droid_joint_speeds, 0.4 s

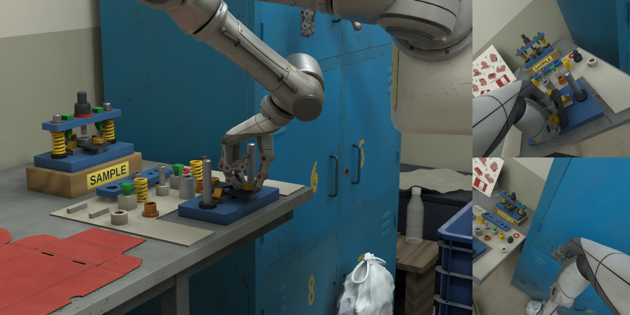R joints -30 74 70 131 -89 103 -141, 288 -456 312, -11 12 -99, 94 -31 -14, 104, tips 9 -10 133, 25 112 135, 7 113 135, -11 113 131. L joints 101 14 -119 135 34 -80 147, 396 -85 52, 0 0 -100, -98 20 0, 19, tips 16 -33 134, 26 -67 136, 7 -68 135, -11 -43 71. Torso joints 706. Camera 89 1317 466, 22 -94 -25, -97 -23 -1

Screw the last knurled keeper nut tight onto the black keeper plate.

[0.00, 0.00, -0.01, 0.01, -0.01, -0.01, 0.00, 0.00, 0.000, 0.000, 0.000, 0.000, 0.000, 0.000, 0.000, 0.000, 0.000, 0.000, 0.000, 0.000, 0.04, 0.16, -0.22, -0.01, -0.55, 0.48, -0.46, 0.98, 0.003, -0.015, -0.003, -0.002, 0.008, -0.002, -0.003, 0.006, -0.003, 0.000, 0.000, -0.009, 0.004]
